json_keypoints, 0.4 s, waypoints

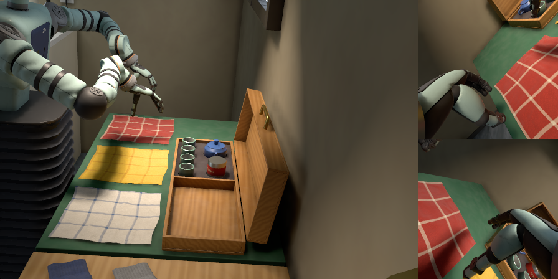R 459 24 897, 14 0 -99, 94 30 13, 81, tips 13 -10 103, 18 89 104, 3 90 105. L 421 236 902, 0 0 -100, -100 2 0, 46, tips 13 -10 105, 18 -68 105, 4 -69 105. Base. Camera 622 -1540 1483, 4 92 -40, 100 -1 8
{"right": {"points": [442.1, 23.6, 1015.7, 411.3, 8.4, 890.2, 506.3, 38.7, 903.6], "thumb": [12.7, -10.4, 103.3], "index": [17.8, 89.0, 104.3], "middle": [3.4, 89.7, 105.3]}, "left": {"points": [421.2, 235.5, 1021.8, 388.4, 236.2, 901.7, 454.3, 235.0, 901.8], "thumb": [12.6, -10.0, 104.7], "index": [17.5, -68.2, 105.0], "middle": [3.6, -68.8, 104.9]}, "base": [0.0, 0.0, 0.000]}

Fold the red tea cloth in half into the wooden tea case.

{"right": {"points": [418.9, 33.3, 1020.3, 368.2, 33.6, 900.5, 468.8, 32.2, 900.1], "thumb": [12.6, -10.3, 103.3], "middle": [3.4, 89.6, 105.3]}, "left": {"points": [421.3, 235.4, 1021.9, 388.5, 236.2, 901.8, 454.5, 235.0, 901.9], "thumb": [12.7, -9.8, 104.6], "index": [17.2, -68.2, 105.0], "middle": [3.6, -69.0, 104.9]}, "base": [0.0, -0.2, 0.000]}
